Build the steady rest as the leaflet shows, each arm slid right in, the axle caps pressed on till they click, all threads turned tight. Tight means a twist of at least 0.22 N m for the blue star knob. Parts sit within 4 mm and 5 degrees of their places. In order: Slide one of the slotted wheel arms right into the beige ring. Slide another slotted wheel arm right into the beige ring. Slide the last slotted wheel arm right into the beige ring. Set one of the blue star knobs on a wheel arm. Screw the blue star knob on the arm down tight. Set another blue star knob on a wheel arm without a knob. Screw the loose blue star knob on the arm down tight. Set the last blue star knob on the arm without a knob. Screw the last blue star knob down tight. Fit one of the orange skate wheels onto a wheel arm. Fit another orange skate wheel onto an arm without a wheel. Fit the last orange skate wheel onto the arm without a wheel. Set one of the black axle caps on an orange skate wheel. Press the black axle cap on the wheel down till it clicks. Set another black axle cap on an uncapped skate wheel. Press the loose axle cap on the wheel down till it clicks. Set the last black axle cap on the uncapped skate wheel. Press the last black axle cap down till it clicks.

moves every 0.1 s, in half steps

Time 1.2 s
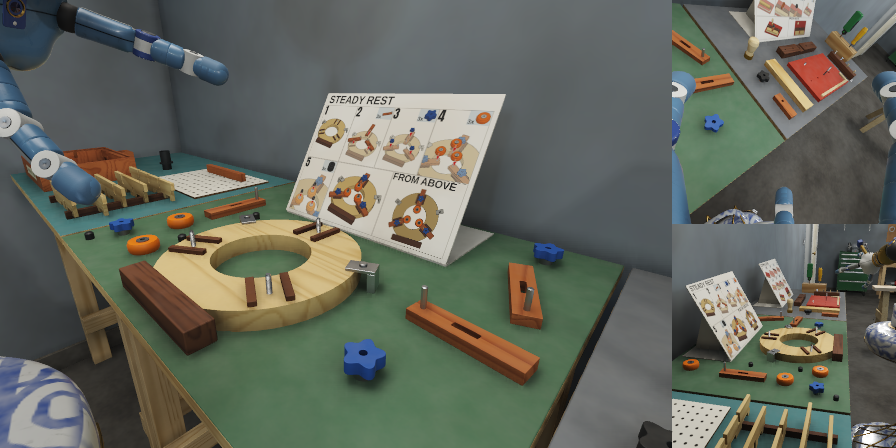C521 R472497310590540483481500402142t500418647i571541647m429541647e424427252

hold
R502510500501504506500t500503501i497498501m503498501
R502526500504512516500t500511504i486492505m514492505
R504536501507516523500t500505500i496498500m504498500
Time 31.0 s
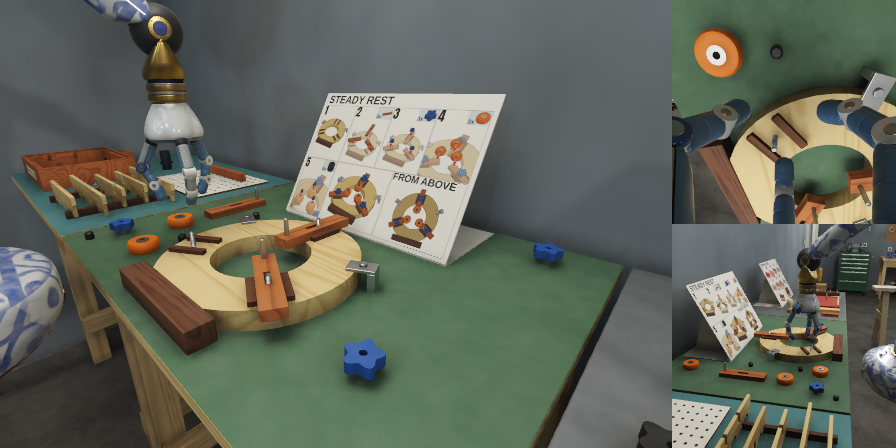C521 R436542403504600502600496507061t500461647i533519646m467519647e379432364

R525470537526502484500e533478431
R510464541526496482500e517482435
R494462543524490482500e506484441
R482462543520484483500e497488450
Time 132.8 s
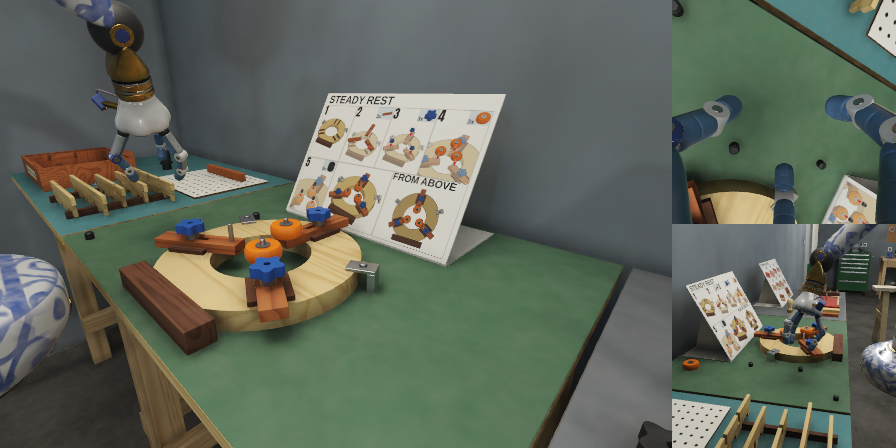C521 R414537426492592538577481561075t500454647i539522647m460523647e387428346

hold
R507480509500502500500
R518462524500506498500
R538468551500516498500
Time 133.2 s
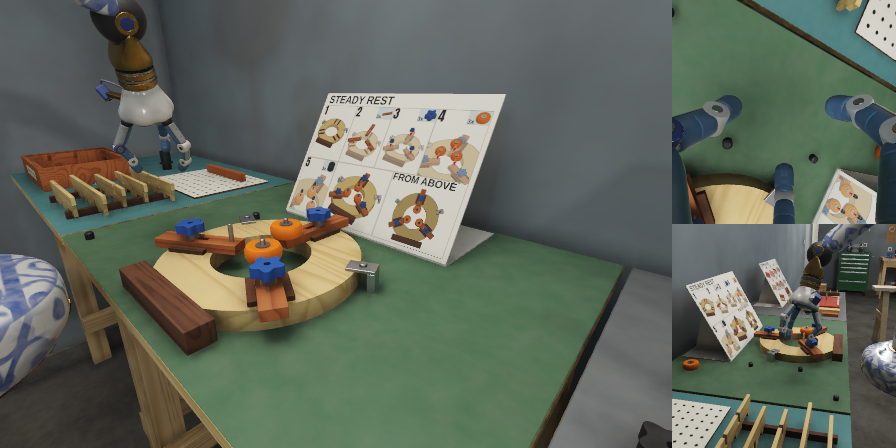C521 R417532430494592539578481559075t500454647i539522647m460523647e387428345

R555484577498524498500
R563496590499530496500
R564498592501534494500t500499500i501501500
R564498592503536493500
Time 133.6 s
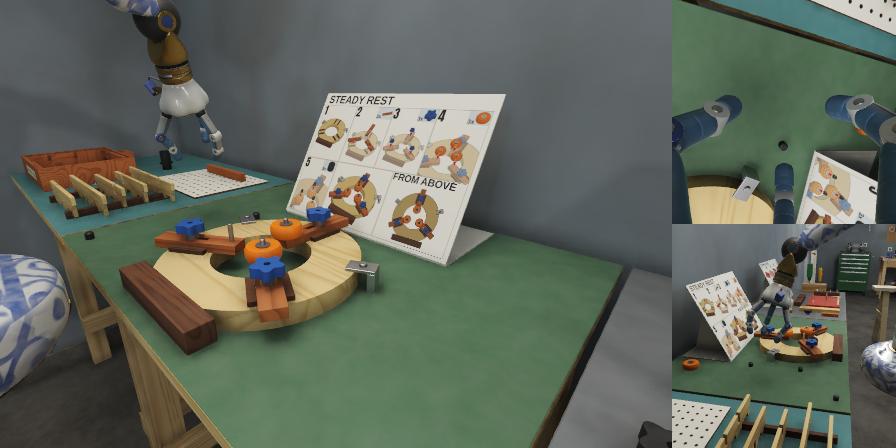C521 R430530449505592538589479540076t500454647i539523647m460523647e389434360

R564500594503538495500
R566502592505538495500
R566502592507540493500e493560582
R568504591511540492500e495568581
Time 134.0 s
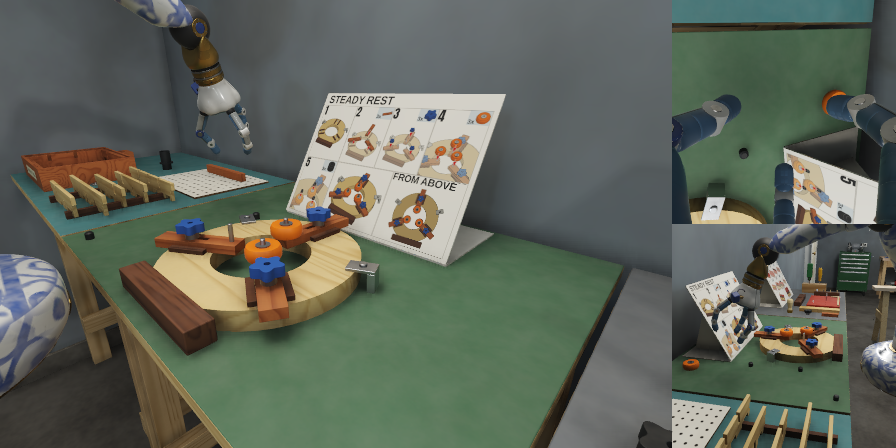C521 R445531468519591537596475513076t500453647i540523647m460523647e389446378

R567510589511538492500m499500500
R576520582513538492500
R581530573513538492500
R583542561515536494500
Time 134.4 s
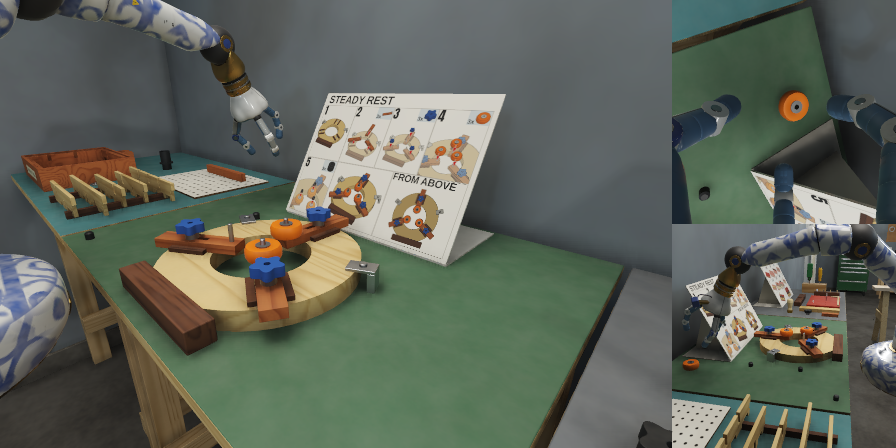C521 R459534483531587537595471488077t500453647i540523647m460523647e393464394

R584554549515534494500
R583568529515532494500
R577576513515528494500
R563568501513520494500
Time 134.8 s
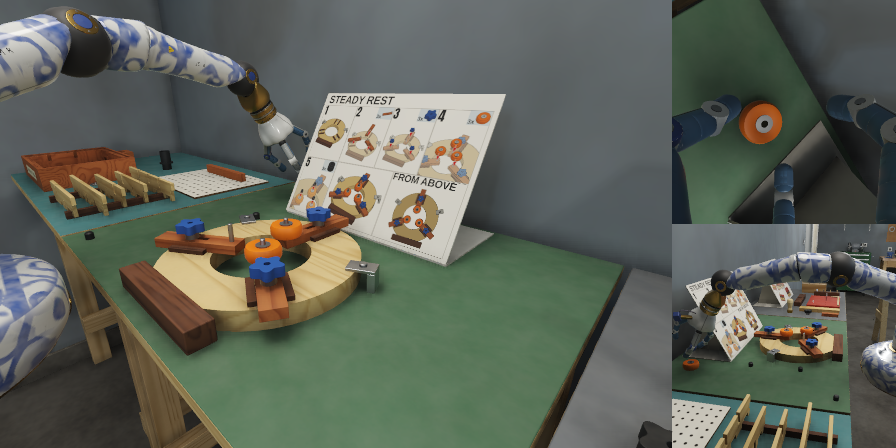C521 R477550490544582537588470462077t500453647i540523647m460523647e402483401

R544552494509514495500
R523528493506508497500
hold
hold
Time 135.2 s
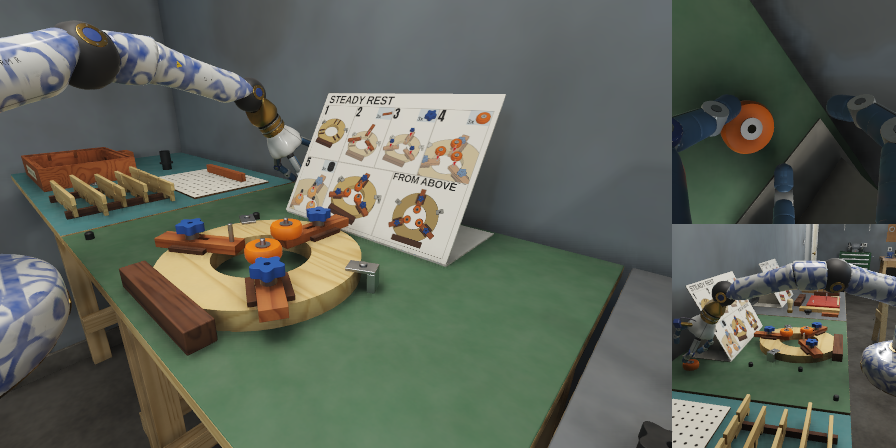C521 R482555489547580537585470457077t500453647i540523647m460523647e404487402

R500500500
hold
hold
R500500500
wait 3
R492510503502500498500
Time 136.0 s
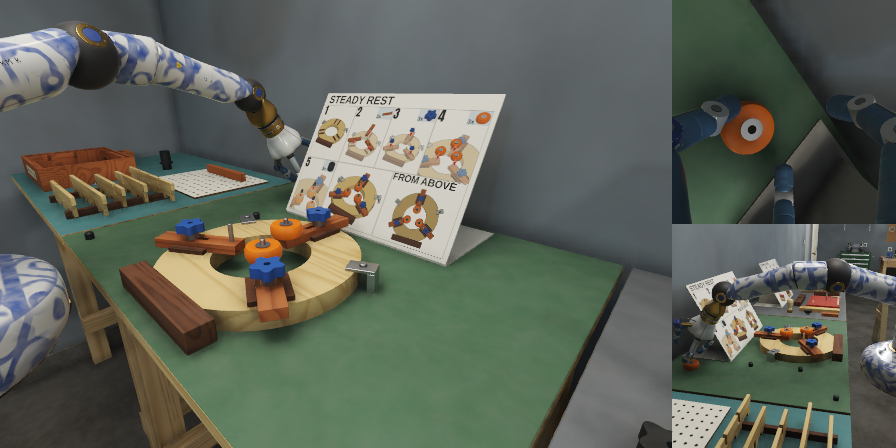C521 R482555489547580537585470457077t500453647i540523647m460523647e403487402

R489520506
R495532509
R507536509t500501500i499499500m501500500
R509528505
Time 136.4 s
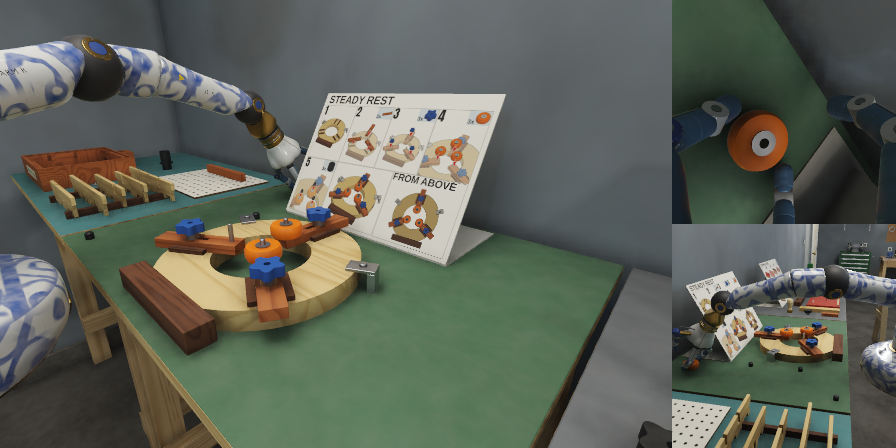C521 R481562491548580538585469457076t500454647i540523647m460523647e403492404

R502512502t500503500i498498500m503499500
R498504498i496498500m504498500
Rt500505499i494497499m506497499
R498500498t500503500i497499500m503498500
